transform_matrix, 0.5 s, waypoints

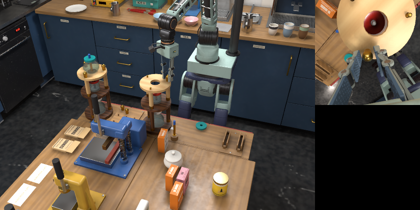R 481 -89 309, 2 0 -100, -48 -88 0, 31. Base. Camera 1775 402 1172, -74 -31 -60, -37 93 -3
matrix: 0.878 -0.479 0.015 0.481 -0.479 -0.878 -0.003 -0.089 0.015 -0.005 -1.000 0.309; gripper: 0.031
base: 0.000 0.000 0.000

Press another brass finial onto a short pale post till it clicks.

matrix: 0.879 -0.477 -0.003 0.480 -0.477 -0.879 -0.009 -0.090 0.002 0.009 -1.000 0.333; gripper: 0.034
